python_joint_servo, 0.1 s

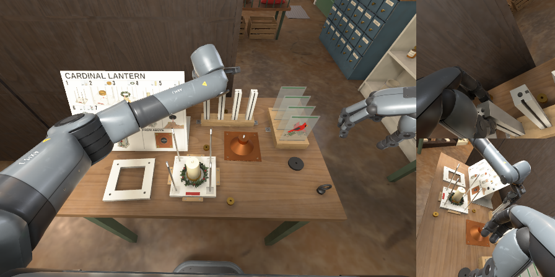R joints 78 131 -74 135 140 -56 -49, 385 -331 1168, 0 1 -100, 50 86 0, 56, tips 17 10 123, 27 83 125, 6 83 125, -13 40 67. L joints 62 22 -61 73 29 -78 74, 708 19 1015, 0 0 -100, -98 -22 0, 8, tips 15 -29 123, 25 -62 124, 6 -44 66, -13 -41 58. Torso joints 749. Base. Head 1 53. Camera 125 1 1496, 60 1 -80, 2 -100 0
right.servo_j([1.361, 2.289, -1.293, 2.357, 2.448, -0.984, -0.849])
right.gripper.move(0.056)
right.move_thumb(0.017, 0.010, 0.123)
right.move_index(0.027, 0.083, 0.125)
right.move_middle(0.006, 0.083, 0.125)
right.move_ring(-0.013, 0.040, 0.067)
left.servo_j([1.089, 0.391, -1.056, 1.272, 0.508, -1.360, 1.283])
left.gripper.move(0.008)
left.move_thumb(0.015, -0.029, 0.123)
left.move_index(0.025, -0.062, 0.124)
left.move_middle(0.006, -0.044, 0.066)
left.move_ring(-0.013, -0.041, 0.058)
torso.move(0.749)
base.move(0.000, 0.000, 0.000)
head.move(0.016, 0.921)

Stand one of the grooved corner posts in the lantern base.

right.servo_j([1.361, 2.290, -1.293, 2.358, 2.449, -0.984, -0.849])
right.gripper.move(0.057)
right.move_ring(-0.013, 0.040, 0.066)
left.servo_j([1.102, 0.398, -1.040, 1.289, 0.519, -1.385, 1.274])
left.gripper.move(0.000)
left.move_thumb(0.020, -0.047, 0.118)
left.move_index(0.023, -0.044, 0.117)
left.move_middle(0.006, -0.045, 0.064)
left.move_ring(-0.013, -0.041, 0.057)
